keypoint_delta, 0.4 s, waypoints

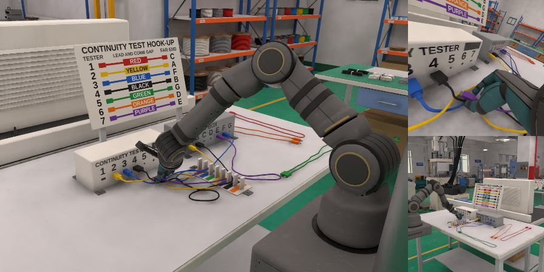R -108 512 938, -39 90 19, 42 0 91, 10, tips 14 24 104, 12 56 105, 5 36 62. Base. Camera 525, 1 37 93, 100 -3 0

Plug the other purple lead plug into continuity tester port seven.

R499501500504501506499501494t499504500i501494500m500500501 B500500500
